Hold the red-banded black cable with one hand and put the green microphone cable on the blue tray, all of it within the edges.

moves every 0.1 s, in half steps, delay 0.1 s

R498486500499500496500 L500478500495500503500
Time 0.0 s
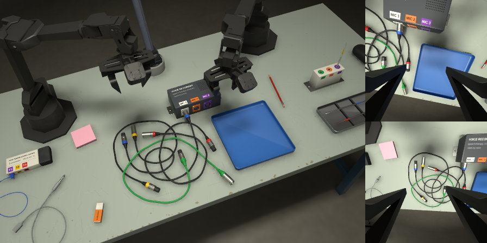C553 R445672412499600500590501544066 L518695422501600501590499544066

R499490496 L500480494493500502500
R502498490497500495494 L500484485489500501500
R509514480496498493500 L497492470481500501500
R517534465492496492493 L496504451475500502497
R525558449490496491500 L495520433467498500500
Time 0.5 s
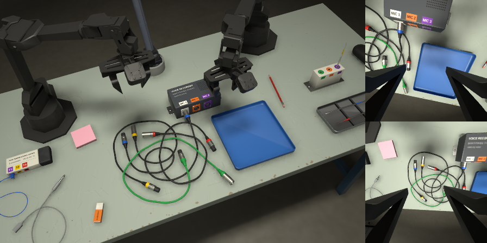C553 R445673411500600500589500545060 L518695420500600499590500544066

R533580434488494491494 L492536417461498500500
R538596423487494493500 L492548403457498499500
R540604415485494492493 L490552394453500498497
R539608413485494492500 L490554392451498498500
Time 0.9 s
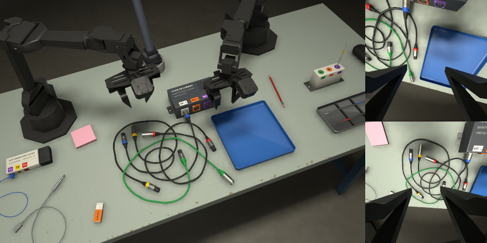C553 R450683403504600495588499548047 L517699409500598481589509545063

R537610410484494490494 L491554390451498498500
R537608412484492490500 L490552392451498498500
R538606415484492490495 L490552394451500498497
R537598421485494492500 L490548402455500499500
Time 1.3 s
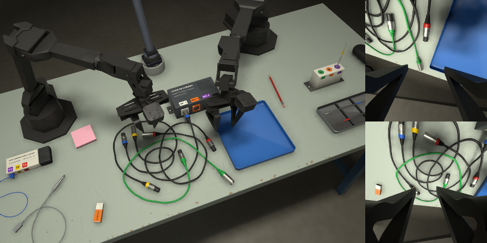C553 R456700390509599487586499551034 L516708392502590457589518543060

R534588430487494493500 L491540413459502500500
R529572443489496493500 L494530428467502500500
R521552458493496494500 L493516445473502499500
R514530470 L498502460482500499500
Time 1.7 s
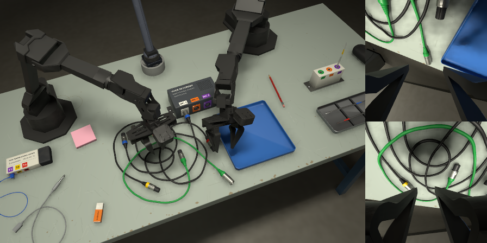C553 R462714379513597481584499554029 L515717379502580440589526538057

R507514481497498497500 L499488473485500500500
hold
hold
hold
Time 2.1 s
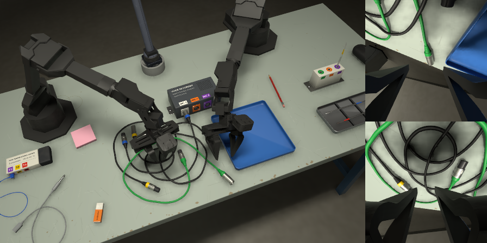C553 R463719377514597480584499555029 L514721375503576435589528537057

R504502493 L499480487
R505512489 L501484482
R508532484 L503492472
R510550478 L505500464494498500497
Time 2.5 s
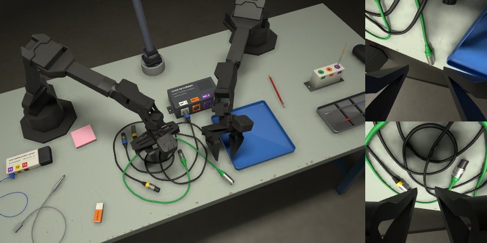C553 R464720376515597480583499555029 L514721374503576435589528536057

R510560478 L509506457
R509562480498500500495 L510512453496496501500
R506554485 L512512453
R503544488498500500490 L513514458
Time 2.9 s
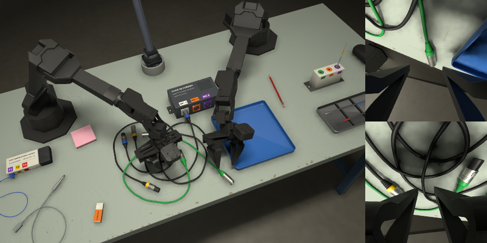C553 R465730373515597480583499555024 L515725369504575434589528537054

R502528492 L511514466
R501516494499500498484 L507516471496498501494
R500510494 L504514476
L501510480496500501487
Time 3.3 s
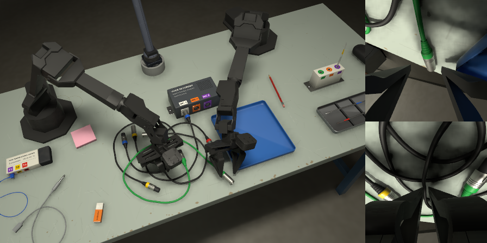C553 R466734372515597479583499555004 L516731365504575435588528538048

R500508502 L502502484
L502494486495500503487
L503490488
R500506502 L501488490495500503471
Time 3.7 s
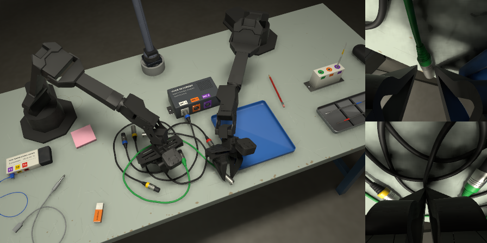C553 R466734372516596479583499555000 L517735363504576435588528538026

R501496504503500497500 L500488492
R502484509506500491500 L500486492496500501500
R503462513511500482500 L500488492
R503438519513502472500
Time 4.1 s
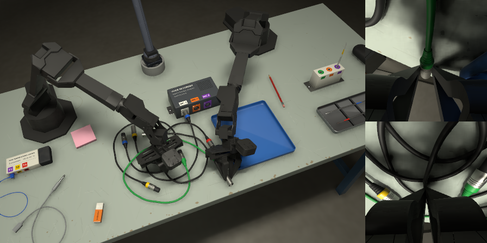C553 R466734372517597480583497556000 L517735363504576435588528538018

R508414525515502465500
R513392522515502458500 L500488494
R516378517513500456500
R513376514511502457500
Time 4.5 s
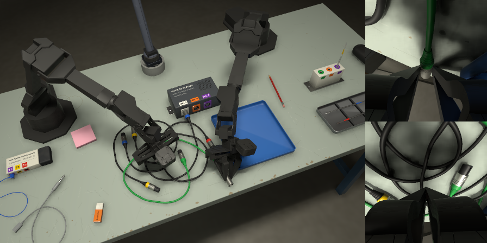C553 R466728376529595490582480554000 L517735363504575434588528538018

R510392511507502463500
R508408508505502470500
R506428501
hold
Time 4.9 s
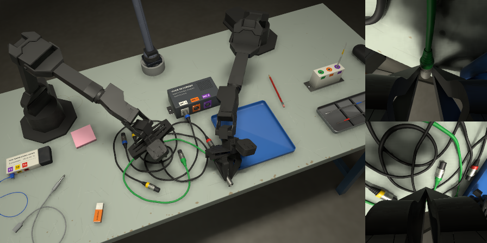C553 R467718379543590496578465552000 L517735363504575434588528538018

R503452497
hold
R503458497494500490513
R501462494493500494500
R500466492492500500500 L500488494496500501504
R499476489487500511500
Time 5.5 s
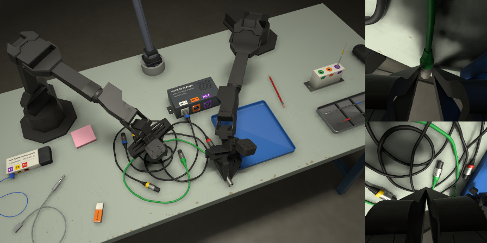C553 R468717379544590497578464552000 L517735363504575434588528538018

R501488488482500520521 L500488494496500501510
R503502486479498528500
R503522486479498534525 L505490497498498500504
R504530484479498534500 L505492497
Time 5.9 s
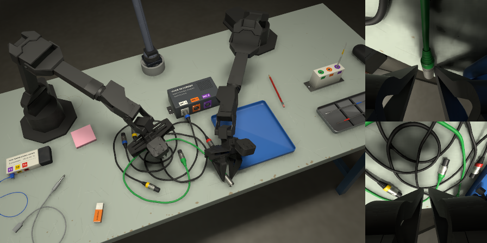C553 R466717377535593490581475553012 L516735363503575433588529537027

R504532484482500530508
R506532485486500521500 L506494500
R508528485490498514500
R509520488 L504496501
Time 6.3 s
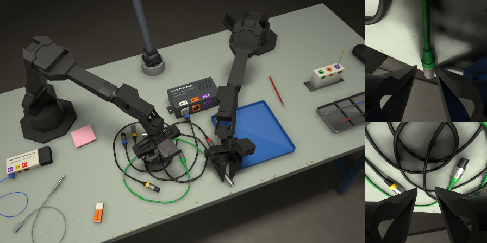C553 R465724375518597482584495554029 L516734362504574433588529537030

R511512490 L504496501500500500500
hold
hold
hold
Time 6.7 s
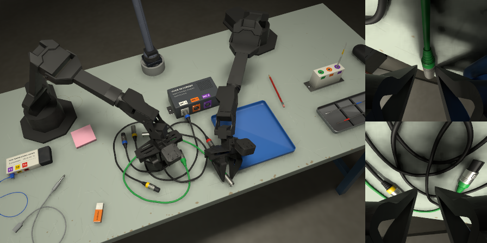C553 R465729374513597481583500555029 L516734362504574433588529537029

hold
R514490495
R516496494
R517506492
R517514490497500495497
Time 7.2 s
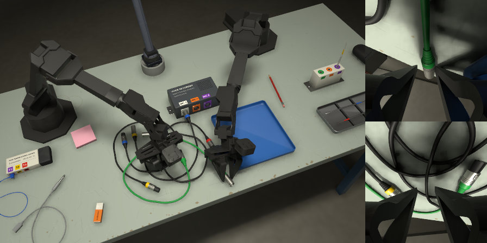C553 R465730374513597481583500555029 L516734362504574433588529537029

R517518490
R517520490497500495496
R515514491
R513508491497502495492
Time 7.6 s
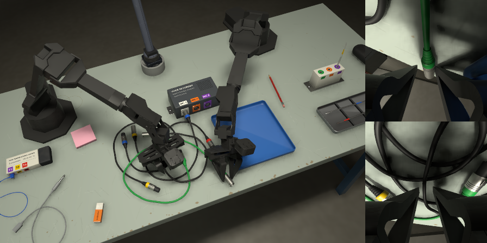C553 R466735374513597481583500556023 L516734362504574433588529537029

hold
R507502489497502497485 L504496501500498502497
hold
hold
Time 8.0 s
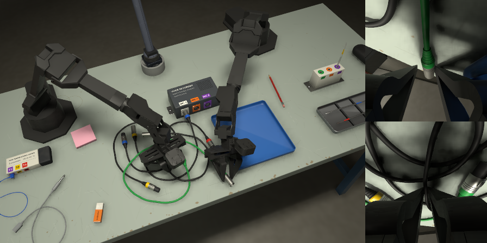C553 R468736374515597480583498555005 L516735362504574433588529537026

R499502487
L502496500502500500489
hold
hold
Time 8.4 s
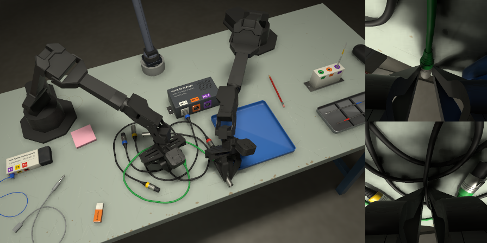C553 R468736374515597480583498555005 L516735362504574433588529537018

hold
L500492498500498502491
L500492498500498502491
L500490498500498502491
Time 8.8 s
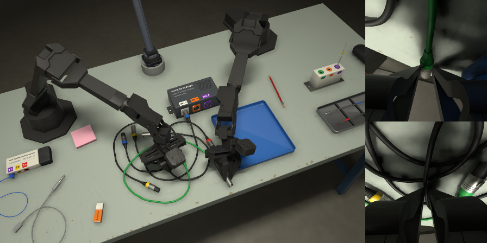C553 R468736374515597480583498555005 L516735363504575434588529537018

R499500487
R499496487499500498500
R500482492502500492500
R501464496504500484500
R501442502508502475500
R503418511512502470500
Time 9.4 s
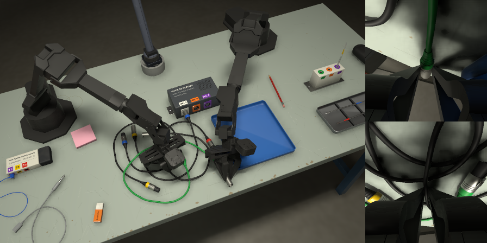C553 R468735374517597482583495556005 L516735363504575434588529538018

R510394517513502464500
R514376516511502457500
R515372514511502457500
R514376512508502459500
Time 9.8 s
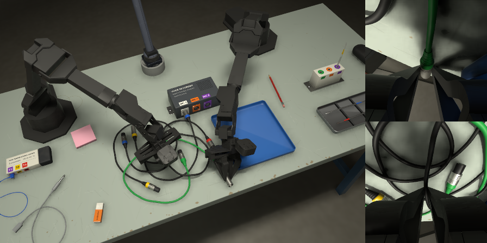C553 R468727377530595491582479554005 L516735363504575434588529538018

R510392509507502465500
R509408506503502472500
R506428501501502480500
hold
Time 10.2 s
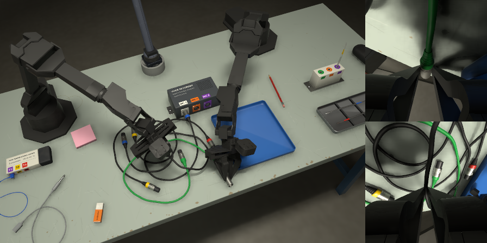C553 R469718379543590496578465552005 L516735363504575434588529538018

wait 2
L502482499
L504474501
L509454506
L514432512
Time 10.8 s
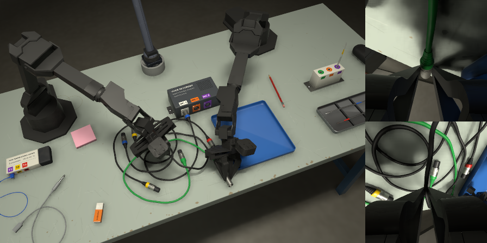C553 R469717380544590497578464551005 L516735363504575434588529538018

L520406518496500499500
L529378522494500499500
L544354528489500493500
L561336534485498488500
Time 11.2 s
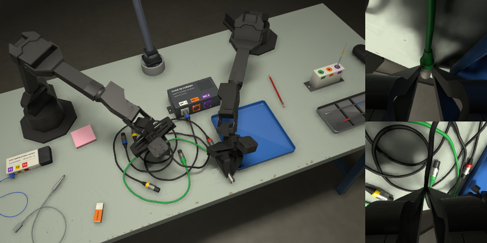C553 R469717380544590497578464551005 L519734367505577437589526539018

L588338545483498479500
L608346554483498471500
L620354562482498466500
L628360566482498466500
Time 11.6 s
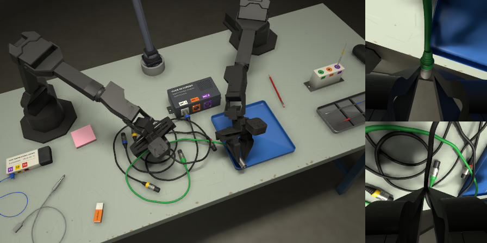C553 R469717380544590497578464551005 L529721374513576436591517539018

L630364564483502471500
L636368559483506477500
L641370553485508486500
L646374550485512492500
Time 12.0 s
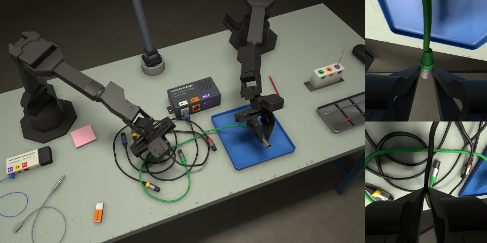C553 R469717380544590497578464551005 L548709384525570434593502538018

L651378549488512499500
L650384551487514501500
L650386551487512503500
L648388552487512503500
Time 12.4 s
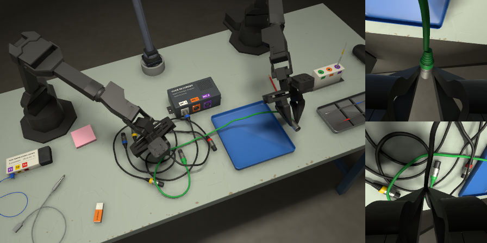C553 R469717380544590497578464551005 L570699391523569431595499530018

L644388551487510503500
L643388553487512503500
L643388555489510503500
L643386553487512503500
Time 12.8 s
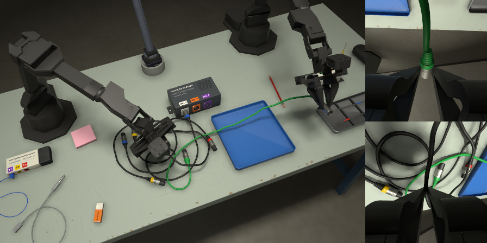C553 R469717380544590497578464551005 L592690398516569430598499522018

L628388547485514500500
L601402540486520498500
L549430527488530499500
L498462510492540498500
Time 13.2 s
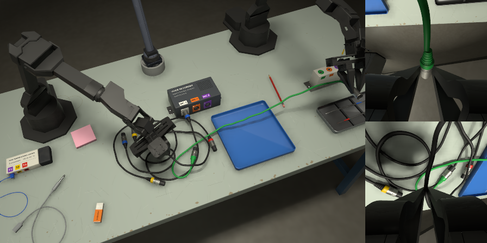C553 R469717380544590497578464551005 L611682405509569428599501513018

L442500491495550497500
L403534475499558498500
L378560469500564498500
L362580467504566499500
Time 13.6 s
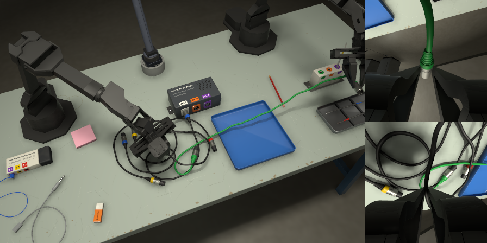C553 R469717380544590497578464551005 L608681406493567427599498489018

L358586468506566500500
L356586465506566500500
L356582467506568500500
L358572466503568497500
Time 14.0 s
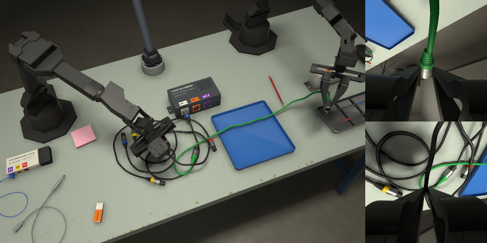C553 R469717380544590497578464551005 L588695401469571436589498455018

L358564466501570496500
L356560465500572494500
L356558467500574494500
L358556468500574492500
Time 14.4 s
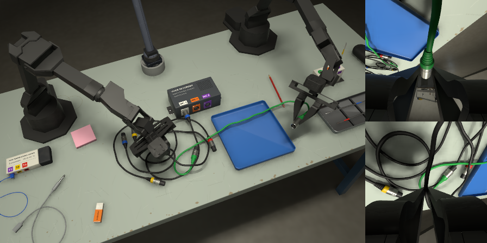C553 R469717380544590497578464551005 L567708397450573454567499426018

L363558469498574491500
L371558471498570491500
L385556475498562493500
L400552481500550494500
